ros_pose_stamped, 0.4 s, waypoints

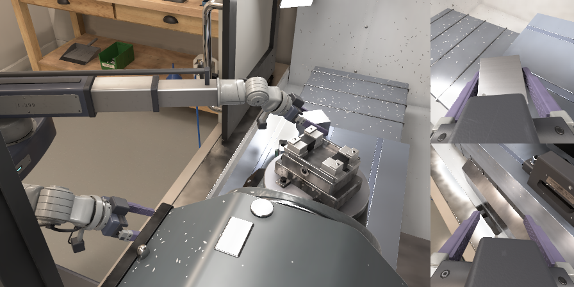R 571 70 10, 49 59 -64, 76 -64 0, 80. L 821 582 26, 65 49 -57, 60 -80 0, 71. Camera 943 -435 735, -32 71 -62, 92 40 0
right_pose: {position: {x: 0.5711, y: 0.0696, z: 0.0104}, orientation: {x: -0.822, y: -0.383, z: -0.383, w: 0.178}}
right_gripper: {position: 0.0800}
left_pose: {position: {x: 0.8208, y: 0.5816, z: 0.0262}, orientation: {x: -0.841, y: -0.283, z: -0.437, w: 0.146}}
left_gripper: {position: 0.0711}

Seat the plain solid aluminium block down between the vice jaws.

right_pose: {position: {x: 0.5708, y: 0.0692, z: 0.0116}, orientation: {x: -0.822, y: -0.382, z: -0.383, w: 0.178}}
left_pose: {position: {x: 0.8204, y: 0.5815, z: 0.0277}, orientation: {x: -0.841, y: -0.283, z: -0.437, w: 0.146}}
left_gripper: {position: 0.0534}
